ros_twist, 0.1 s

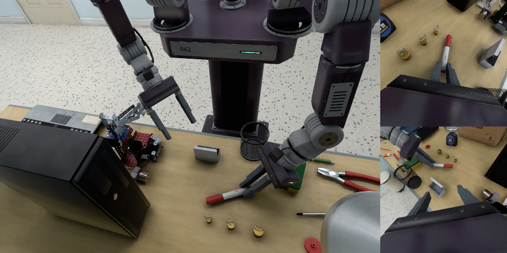R 389 -80 122, 43 56 -71, 80 -61 0, 80. L 495 136 23, 32 -56 -77, -87 -49 0, 16. Camera 800 149 687, -57 -27 -77, -27 95 -13

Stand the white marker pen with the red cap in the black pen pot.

right_twist: {linear: {x: 0.000, y: 0.000, z: 0.000}, angular: {x: 0.00, y: 0.00, z: 0.00}}
right_gripper: {position: 0.080}
left_twist: {linear: {x: 0.002, y: 0.008, z: 0.177}, angular: {x: 0.00, y: 0.00, z: 0.00}}
left_gripper: {position: 0.000}
